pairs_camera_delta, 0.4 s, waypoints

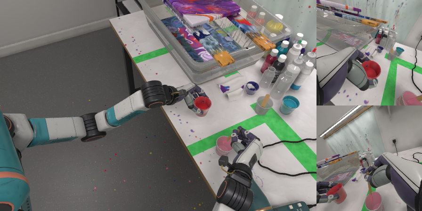R 252 85 781, -18 -49 86, 92 -40 -4, 0, tips 16 44 121, 21 60 122, 4 51 123, -12 51 120, -27 53 107. L 163 -4 902, 70 60 39, -33 76 -57, 50, tips 14 -15 122, 21 -81 123, 4 -79 123, -12 -75 120, -28 -76 107. Camera 1591, -1 -60 -80

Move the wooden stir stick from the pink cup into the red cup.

R: position x=-3 y=-53 z=-49 rotation rx=-1.9 ry=-0.2 rz=-0.1 grip=+1 thumb thumb_x=-2 thumb_y=+8 thumb_z=-3 index index_x=+0 index_y=-3 index_z=-1 middle middle_x=+0 middle_y=-6 middle_z=-3 ring ring_x=+0 ring_y=+0 ring_z=+0 little little_x=+0 little_y=+0 little_z=+0 | L: position x=+2 y=+0 z=-2 rotation rx=+0.0 ry=+0.1 rz=+0.1 grip=-14 thumb thumb_x=+2 thumb_y=-11 thumb_z=-2 index index_x=+0 index_y=+5 index_z=+0 middle middle_x=-1 middle_y=+7 middle_z=-1 ring ring_x=+0 ring_y=+0 ring_z=+0
